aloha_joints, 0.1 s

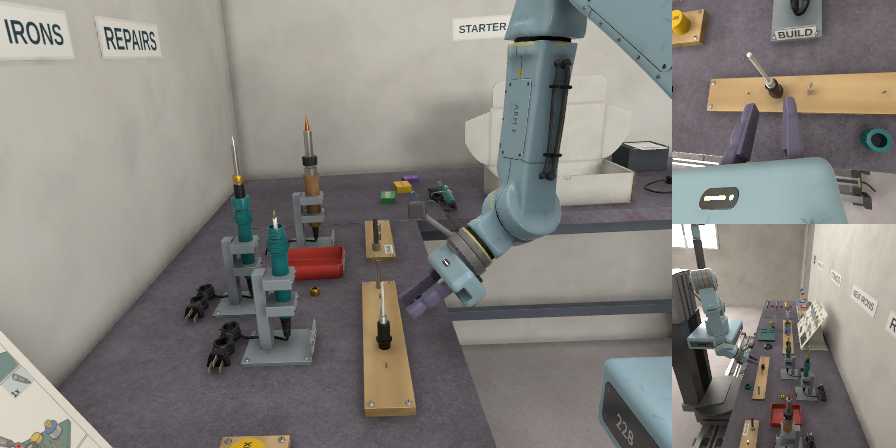R joints 74 50 9 133 90 57 -21, 358 -302 76, 81 14 -57, 17 -98 1, 29. Torso joints 483. Base. Camera 411 347 404, 6 -95 -31, -100 -4 -7
[1.297, 0.865, 0.159, 2.322, 1.568, 0.995, -0.360, 0.41, 0.483, 0.000, 0.000, 0.000]

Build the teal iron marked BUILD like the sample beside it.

[1.258, 0.912, 0.162, 2.296, 1.621, 0.997, -0.391, 0.41, 0.483, 0.000, 0.000, 0.000]
